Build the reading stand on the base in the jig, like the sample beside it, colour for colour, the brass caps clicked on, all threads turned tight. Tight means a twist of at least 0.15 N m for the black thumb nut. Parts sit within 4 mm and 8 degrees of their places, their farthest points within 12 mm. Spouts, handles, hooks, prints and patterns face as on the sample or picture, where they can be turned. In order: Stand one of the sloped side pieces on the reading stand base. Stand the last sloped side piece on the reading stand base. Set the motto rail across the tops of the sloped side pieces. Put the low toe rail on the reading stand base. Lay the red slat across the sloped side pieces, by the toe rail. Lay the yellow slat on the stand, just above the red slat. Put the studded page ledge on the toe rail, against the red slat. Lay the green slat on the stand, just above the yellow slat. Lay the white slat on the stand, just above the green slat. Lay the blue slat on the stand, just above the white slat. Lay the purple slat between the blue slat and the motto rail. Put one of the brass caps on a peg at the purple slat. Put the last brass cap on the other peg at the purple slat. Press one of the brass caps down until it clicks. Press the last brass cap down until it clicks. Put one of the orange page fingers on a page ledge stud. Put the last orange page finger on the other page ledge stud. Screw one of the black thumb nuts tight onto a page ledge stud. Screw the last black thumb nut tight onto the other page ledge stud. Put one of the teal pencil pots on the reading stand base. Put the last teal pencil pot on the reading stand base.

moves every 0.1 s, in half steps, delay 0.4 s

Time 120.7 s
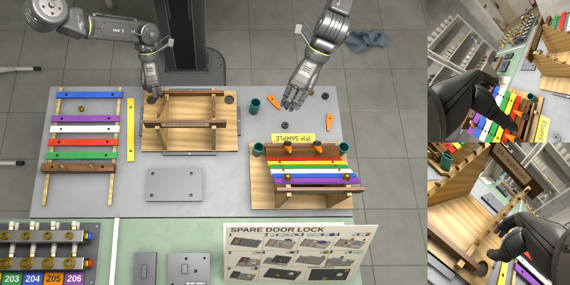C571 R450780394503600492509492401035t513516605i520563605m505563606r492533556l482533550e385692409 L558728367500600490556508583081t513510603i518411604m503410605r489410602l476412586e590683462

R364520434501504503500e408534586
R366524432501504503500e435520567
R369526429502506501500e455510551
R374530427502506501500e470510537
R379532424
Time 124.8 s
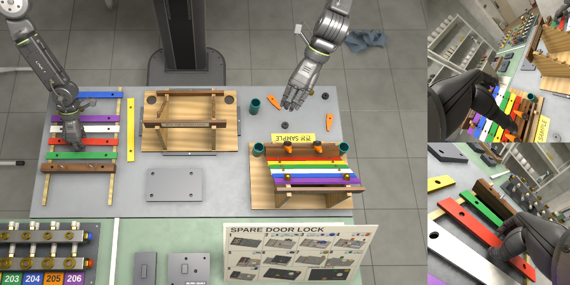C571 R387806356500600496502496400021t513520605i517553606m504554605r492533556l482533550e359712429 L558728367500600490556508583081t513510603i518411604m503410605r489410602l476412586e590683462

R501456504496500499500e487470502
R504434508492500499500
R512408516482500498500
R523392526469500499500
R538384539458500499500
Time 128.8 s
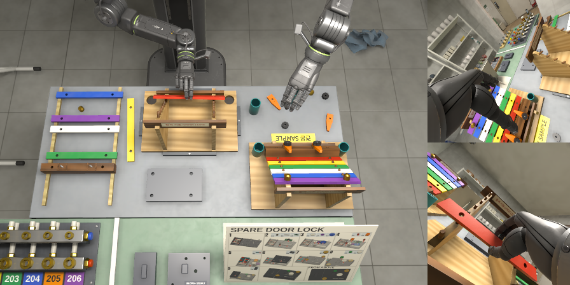C571 R482784392502562422501422438021t513521605i518554606m504554605r492533556l482533550e409767468 L558728367500600490556508583081t513510603i518411604m503410605r489410602l476412586e590683461

R498510487
R498512487
R498510487
R499508491
hold
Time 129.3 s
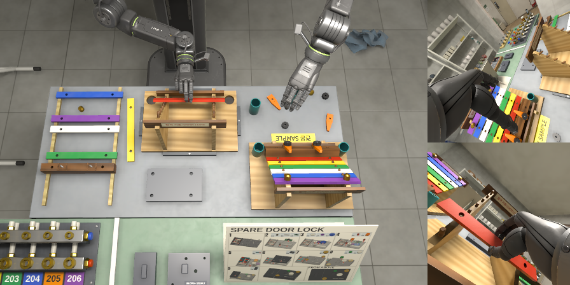C571 R481786390503563422502422437021t513521605i518554606m504554605r492533556l482533550e409767467 L558728367500600490556508583081t513510603i518411604m503410605r489410602l476412586e590683461

R499502497t499504500i500499500m499500501
Rt499505499m499501501
Rt499507499i500498499
Rt500510498
Rt500512498i499496498m500498500
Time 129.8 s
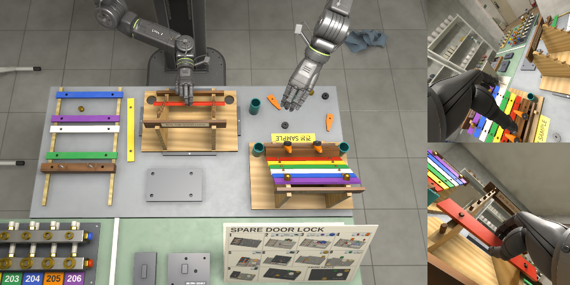C571 R482788387503563422502422437021t513521605i518554606m504555605r492533556l482533550e410767466 L558728367500600490556508583081t513510603i518411604m503410605r489410602l476412586e590683461

Rt500513497i499494498m500497499
Lr500501500
Li501500500m501500500r500517501l501507503
Rt499503499i501497500m501498499 Li502500500r501544490l503531505
Rt499504498i502496500m502498498 Lm502500500r502552464l506551488
Rt499506498i502494500m502497498 Lr502535457l505545464
Rt500508498i501493500m501497498 Ll504521461
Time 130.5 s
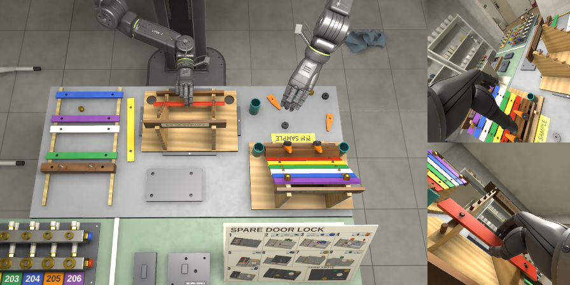C571 R482788387503563422502422437021t512522605i517555605m503555606r492533556l482533550e410767466 L558728367500600490556508583081t513510603i518411604m504410605r489415603l477414587e590683461

Rt500511498i499493499m500497499 Ll500502477
Rt500513498i497493498m499497500 Ll500500495
Rt499504500i499499499m499500501 Lr500500496l500500498
R497500501t500501500m500500499
R498502499t500499499i502500500m501500499
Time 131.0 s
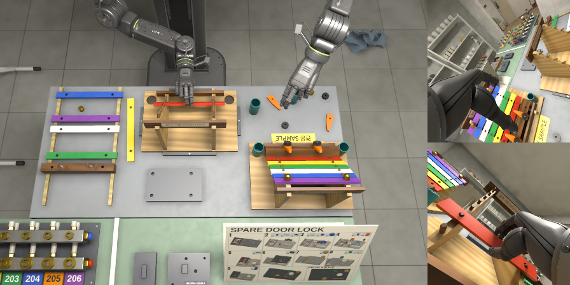C571 R482788387503563422502422437021t512520604i520554607m505554604r492533556l482533550e410767466 L558728367500600490556508583081t513510603i520411604m505410605r492467560l482468554e590683461

R498500499t500499499i501501500m501501499
R497498501t500498499i501502500m500502500
R498496506t500497500i500502500m500503500
R497494510t501495500i500506499m500506500
R497488516t501495500i500509499m500506500
R497482522t501497500i500507499
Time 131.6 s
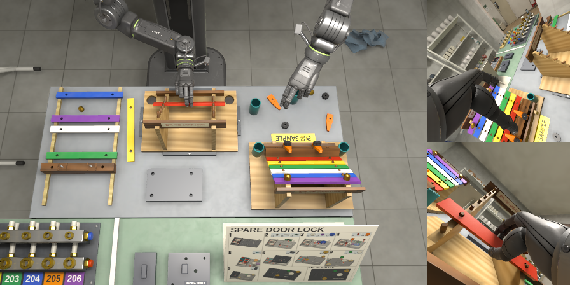C571 R482788387503563422502422437024t512519604i519555606m505556604r492533556l482533550e410767466 L558728367500600490556508583081t513511603i520411604m505410605r492467556l482467550e590683461

R497470524t500500501i500503500m501502501
R497460522t500501500
R498456514
R498456508t500501500
R499464502
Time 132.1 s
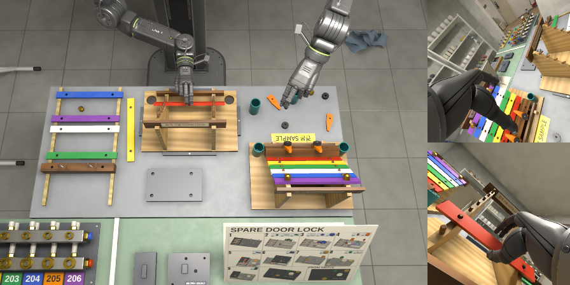C571 R481786389503563422502422437038t513513604i520564605m505563604r492533556l482533550e409767467 L558728367500600490556508583081t513511603i520411604m505410605r492467556l482467550e590683461

R498474499
hold
R497492501
hold
hold
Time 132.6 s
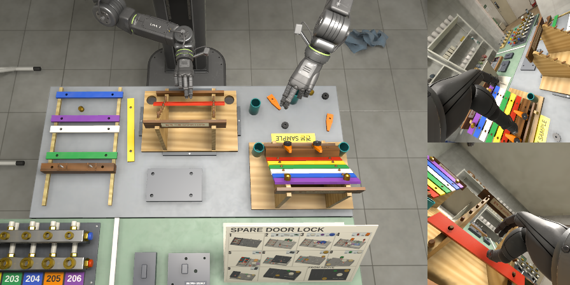C571 R481779391503563423502422437037t513515605i520564606m506563605r492533556l482533550e408767469 L558728367500600490556508583081t513511603i520411604m505410605r492467556l482467550e590683461

hold
B500495500
B500483500
B500470500
B501463500
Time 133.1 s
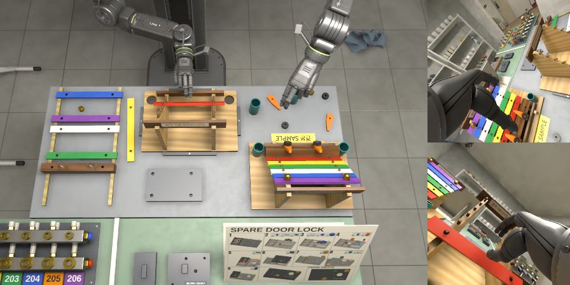C571 R481777391503563422502422437037t513515605i520564606m506563605r492533556l482533550e408767469 L558728367500600490556508583081t513511603i520411604m505410605r492467556l482467550e590683461

B501468500
B500482500
hold
hold
hold
